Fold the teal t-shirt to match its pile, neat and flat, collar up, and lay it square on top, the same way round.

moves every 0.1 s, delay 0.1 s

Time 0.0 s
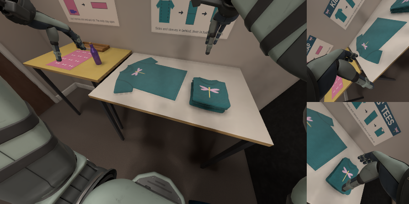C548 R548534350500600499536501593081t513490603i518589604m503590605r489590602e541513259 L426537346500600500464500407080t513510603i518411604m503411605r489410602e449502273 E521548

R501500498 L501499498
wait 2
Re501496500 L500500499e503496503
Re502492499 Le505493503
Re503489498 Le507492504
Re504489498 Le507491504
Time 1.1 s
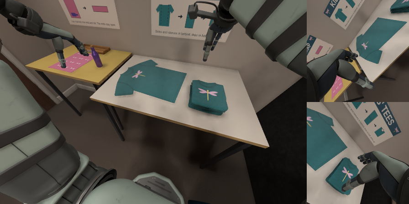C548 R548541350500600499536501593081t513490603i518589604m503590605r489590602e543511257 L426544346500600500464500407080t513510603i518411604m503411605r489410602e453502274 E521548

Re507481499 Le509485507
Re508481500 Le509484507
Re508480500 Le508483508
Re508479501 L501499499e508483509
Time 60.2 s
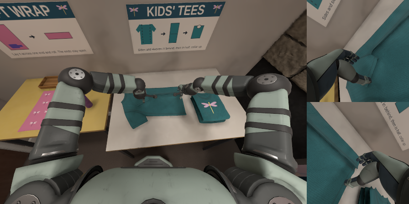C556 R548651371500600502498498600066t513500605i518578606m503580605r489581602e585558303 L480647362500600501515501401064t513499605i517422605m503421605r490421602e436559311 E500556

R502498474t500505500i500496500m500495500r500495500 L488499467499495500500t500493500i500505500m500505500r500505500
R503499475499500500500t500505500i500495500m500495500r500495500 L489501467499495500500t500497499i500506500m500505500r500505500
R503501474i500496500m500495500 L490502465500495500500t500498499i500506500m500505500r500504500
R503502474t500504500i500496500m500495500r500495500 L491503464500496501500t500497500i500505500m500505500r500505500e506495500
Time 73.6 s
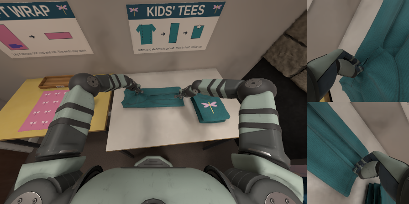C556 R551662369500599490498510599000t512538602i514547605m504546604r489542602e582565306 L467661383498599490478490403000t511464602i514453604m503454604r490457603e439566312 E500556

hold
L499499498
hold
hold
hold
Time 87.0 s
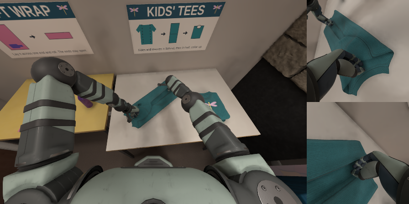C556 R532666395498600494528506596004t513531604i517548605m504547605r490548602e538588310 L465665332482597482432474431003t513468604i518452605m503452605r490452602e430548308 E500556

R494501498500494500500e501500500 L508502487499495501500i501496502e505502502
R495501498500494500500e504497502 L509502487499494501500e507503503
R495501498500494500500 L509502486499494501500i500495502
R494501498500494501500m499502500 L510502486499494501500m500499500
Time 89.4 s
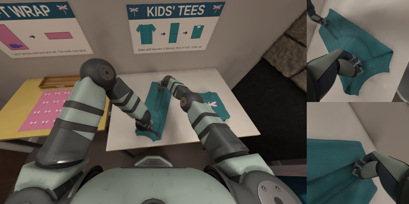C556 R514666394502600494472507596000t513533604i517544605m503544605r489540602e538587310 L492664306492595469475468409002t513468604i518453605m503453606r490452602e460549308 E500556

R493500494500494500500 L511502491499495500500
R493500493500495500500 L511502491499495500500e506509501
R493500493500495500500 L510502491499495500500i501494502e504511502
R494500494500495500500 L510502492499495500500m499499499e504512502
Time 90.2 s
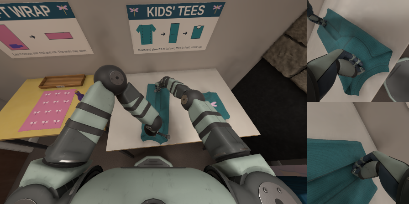C556 R509667391504600494457507590000t513534604i517544605m503544605r489540602e538584311 L501664301496594465489465407003t513468604i518452605m503453604r490452602e467554308 E500556

R495500491500496501500t500499501 L509502489499496500500m501499501e504510501
R495500490500496501500 L509502489499496501500e505513501
R496500490500496500500 L509503490499496501500i501494502e504511501
R496500490500496500500 L508503490499497500500e505510500
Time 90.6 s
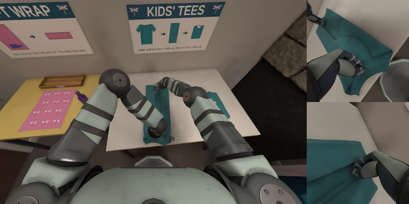C556 R507666388503600494451507587000t513533604i517544605m503544605r489540602e539580312 L505664297498593465495465407003t513468604i518452605m503452605r490452602e469558308 E500556

R496500491500496500500 L507502491499497500500e502510501
R496500492500497500500 L507502491499497500500m500499501e502511501
R496500493500497500500 L507503491499497500500e502512501
R497500493500497500500 L507503492499497500500i500494502e504512500
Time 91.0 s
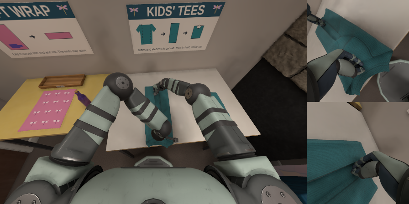C556 R505666385504600494446507584000t513533604i517544605m503544605r489540602e540577312 L508664295500593464500464407003t513468604i518453605m504452605r490452602e470561308 E500556

R497500493500497500500r500499500 L506503493e501511501
Li500493502
hold
L499503497500500500500
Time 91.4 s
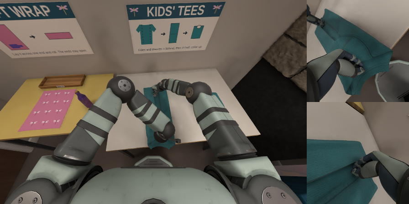C556 R503666383504600494443507582000t513533604i517544605m503544605r489540602e540575312 L511664293501593463503463407002t513468604i517453605m504453605r490452602e471565308 E500556

Lm499499500
Li501492502
R500500497 L501503496
R498500494500499500500 L504502493499498500500
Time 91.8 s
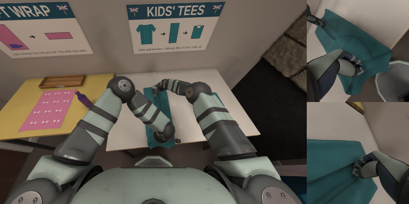C556 R503666383504600494443507582000t513533604i517544605m503544605r489540602e540575312 L511664293502593463503463407002t513468604i517453605m503453605r490452602e471565308 E500556

R498500491500498500500 L505502490499497500500
R499501491500498500500 L503502490
R500501492 L502502490m501499500
R501500492 L501503491
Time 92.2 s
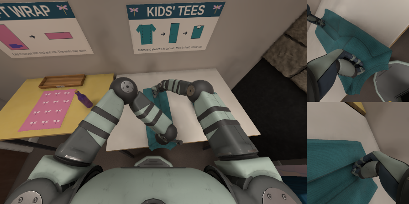C556 R503666380504600495441507581000t513533604i517544605m503544605r489540602e541573312 L512664290503593463505463407003t513468604i518452606m503452605r490452602e474565307 E500556

R501500492 L500503491
R500501492 L499503490
R500501492 L499503491m500500501
R501501493 L499503491
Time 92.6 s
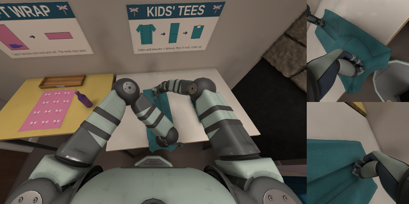C556 R503666377504600495441507580000t513533604i517544605m503544605r489540602e542570312 L513664288503593463505463407004t513468604i518452606m504452605r490452602e475565306 E500556

R501501495 L499503492i500494501
R500501496
R500498498r500501500 L499501497t500503501i500492501m500498500r500498500
R500493498t500498500i500502501m500503501r500504500 L499495497t500503501i501491501m500497500
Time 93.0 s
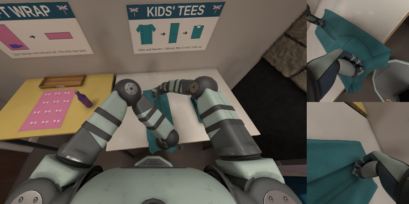C556 R503666376504600495441507580000t513533604i517544605m503544605r489540602e542569313 L513664286503593463505463407003t513468604i518452606m504452606r490452602e476566306 E500556

R500486499i500503500m500503500r500506500 L499488498t500503500r500498500
R500478499t500494500i500507500m500507500r500507500 L499480499t500503500i500493500m500497500r500497500
R499473499t500498500i500503500m500502500r500506500 L499474499i500503499m500499499r500498500
R499470499t500496500i500504500m500504500r500508500 L499471498t500504500i499502499m500496500r500496500
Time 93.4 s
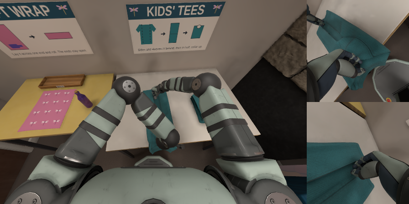C556 R503663375504600494441507580003t513531604i517547605m503547605r489544602e543564312 L513661285503593463505463407012t513471605i518444606m504449606r490450602e476562305 E500556

R499475499t500495500i500505500m500505500r500508500 L499476498m500497500
R500486499 L499487499
Rt500497500 L500496500
Li500501500
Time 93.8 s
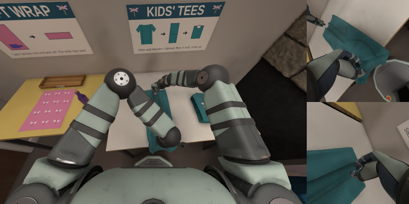C556 R503652375504600494441507581016t513525605i517554605m503554605r489554602e544556311 L513650285503593463505463407017t512475605i517445605m504446606r490446602e474555305 E500556

hold
hold
hold
R498499499 L499501499
hold
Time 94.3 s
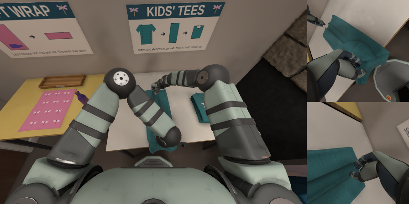C556 R503652375504600494441507581018t513524604i517555605m503555605r489555602e544556311 L513650285503593463505463407017t512475605i517446605m504446606r490445602e474554305 E500556

hold
R499500499 L499500499
hold
hold
R501499501 L495498502501501500500t500501500i500499500m500499500r500499500e492502504
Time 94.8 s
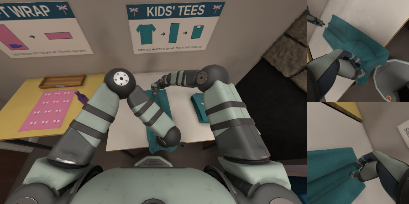C556 R503652375504600494441507581018t513524604i517555605m503555605r489555602e544556311 L513650285503593463505463407017t512475605i517446605m504446606r490445602e473555305 E500556

R504499503500502500500t500499500m500501500r500501500 L490496507501502500500i501500500m500500499r500500499
R507499504500503499500i500501500 L486494511502502500500t500502500i500498500m500498500r500498500
R508499505499503499500 L484492513502503500500t501500500i500499500m499500500r499500500
R508499506499503500500t500499500i500501500m500501500r500501500 L482492515503503500500t500503500i500497500m500497500r500497500
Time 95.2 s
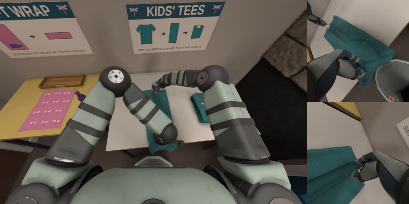C556 R504652377504600494443507582019t513524604i517555605m503555605r489555602e544556311 L509649288502593464503464407018t512476605i518445605m504445605r490445602e469554306 E500556

R509500507500504500500 L480491518503503500500t500500499i500500499m500501500r500499500e477482501
R510500508500505500500t500498500i500501500m500502500r500502500 L480491520503504500500t500503500i500497500m500497500r500497500e477479499
R511500508500505500500t500499500m500501500r500501500 L481492521503505500500t500501500i500499500m500499500r500499500
R511500509500505499500t500498500i500502500m500502500r500502500 L483493523503505500500t500504500i500496500m500496500r500496500
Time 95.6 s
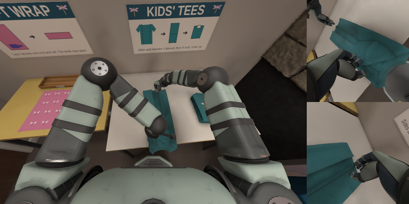C556 R508652380504600493448508585021t512523604i517556605m503556605r489557602e545558311 L501645296500595468498468405021t513478604i518444605m503444605r489443602e460547307 E500556

R510500509499505499500t500499500i500501500m500501500r500501500 L485495526504504500500i500497500m500497500
R508500508499505500500t500497500i500502500m500502500r500502500 L488497530504503500500t500503500
R509500508500505500500t500499500i500501500m501500500r500501500 L490499532503503500500
R509501508500505500500t500497500i500502500m500502500r500502500 L492500534503502500500
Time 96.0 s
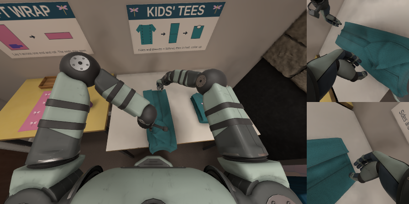C556 R513652384504600492454509589024t512521604i517558605m503558605r489558602e546561312 L495644308498596473492473404028t512481604i518440605m503440605r489439602e449545308 E500556

R508501508499505499500t500499500i500501500m500501500r500501500 L493500536503502499500e478507502
R507501508499504499500t500498500i500502500m500502500r500502500 L492500539503502499500e479509502
R505501507500503500500 L492500541e483509502
R505503506500502500500 L492500543503501500500
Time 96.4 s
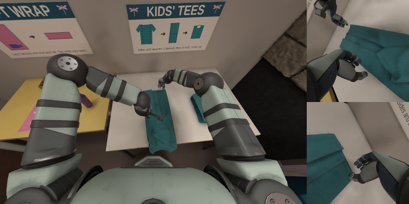C556 R516653388504599490461511591028t512519604i517559605m503560605r489560602e545565312 L491644324498597477489477403029t512482604i518440605m503440605r489439602e440546308 E500556

R505506505 L494501543503502499500
R505508504 L494501544503502499500
R503508503 L494501543503502500500
R502507503 L494501542504502500500
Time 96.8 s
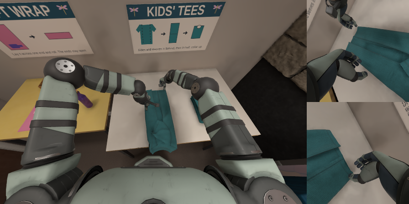C556 R518656391504599490462511592030t512518604i517560605m504561605r489561602e544571312 L488644344498598480487480403029t512482604i518440605m503440605r489439602e436549309 E500556

R502506502 L496501541504502499500
L496501539503501499500
L496502538503501499500
L497503535503502500500
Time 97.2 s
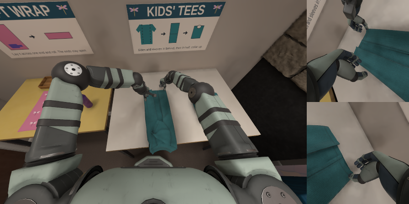C556 R519659393504599490462511592030t512518604i517560605m504561605r489561602e543576312 L485645362498599484484484403029t512482604i518440605m503440605r489439602e438553310 E500556

L498502532503502500500
L498502529503501500500
L498502526503501499500
L499505523
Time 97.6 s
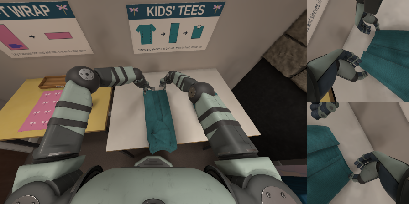C556 R519659393504599490462511592030t512518604i517560605m504561605r489561602e543576312 L484647377498599488482488402029t512482604i518440605m503440605r489439602e443559311 E500556

L500511520
L501515517
L501517515
L501517512
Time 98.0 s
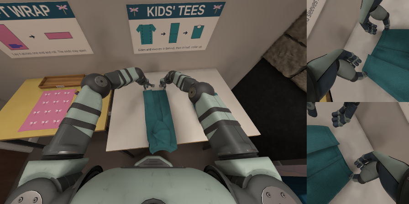C556 R519658393504599490462511592030t512518604i517560605m504561605r489561602e544576312 L484650386498599489481489402029t512482604i518440605m503440605r489439602e450567312 E500556

R500499497 L501515510
L501509505
L500503500
hold
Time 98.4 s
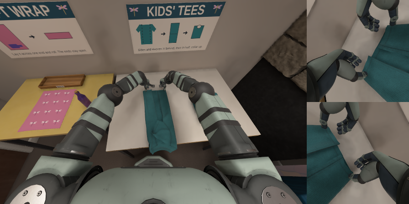C556 R519659393504599490462511592030t512518604i517560605m504561605r489561602e543576312 L484658391498599489481489402029t512482604i518440605m503440605r489439602e457578311 E500556

L499499497
hold
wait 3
R501499497 L499498496
hold
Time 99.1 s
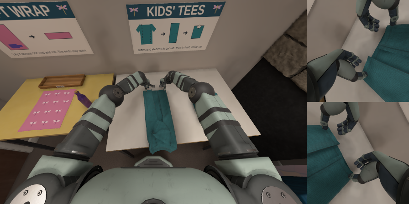C556 R519659393504599490462511592030t512518604i517560605m504561605r489561602e543576312 L484658392498599490481489402029t512482604i518440605m503440605r489439602e458579311 E500556

hold
L499498497
hold
L499499497
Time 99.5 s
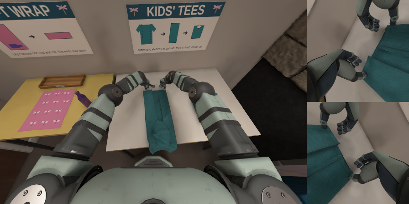C556 R519659393504599490462511592030t512518604i517560605m504561605r489561602e544576312 L484658391498599490481489402029t512482604i518440605m503440605r489439602e457578311 E500556

R500501497 L499502497
R500504497 L499504497
R500507498 L500506497
R500507498 L499507498
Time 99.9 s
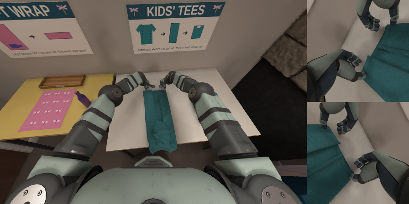C556 R519660393504599490462511592030t512518604i517560605m504561605r489561602e543577312 L484659391498599490481489402029t512482604i518440605m503440605r489439602e457579311 E500556

R500508497 L499508498
R500508497 L499508498
R500508497 L499508497
R500507497 L499507497
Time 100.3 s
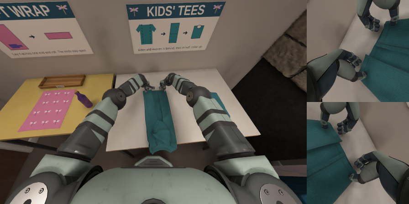C556 R519664393504599490462511592030t512518604i517560605m504561605r489561602e542582311 L484663392498599489481489402029t512482604i518440605m503440605r489439602e460584310 E500556

R500506497 L499505497
R500504497 L499504496
hold
Rt501500500 Lm500499500
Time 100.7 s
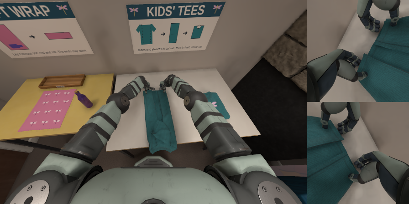C556 R519666393504599490462511592030t512518604i517560605m504560605r489561602e541587311 L484665392499599490481490402029t512482604i518440605m503440605r489439602e462588309 E500556

hold
Li500498501
R501502497t500502500i500499500m500499500r500498500 L498503496t500498500i500501500m500502500r500502500
R502502497498501500500t500503500r500495500 L496504497497500500500t501496499m500501500r500505500e504513495
